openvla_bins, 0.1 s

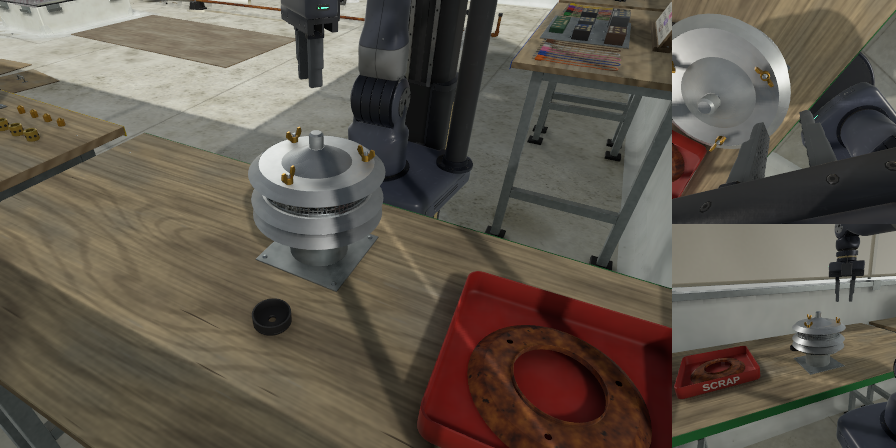R -41 -235 700, 0 80 60, -42 -54 73, 34. Base. Camera 507, 0 -80 -60

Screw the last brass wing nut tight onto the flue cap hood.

141 115 136 127 101 108 166 128 128 128
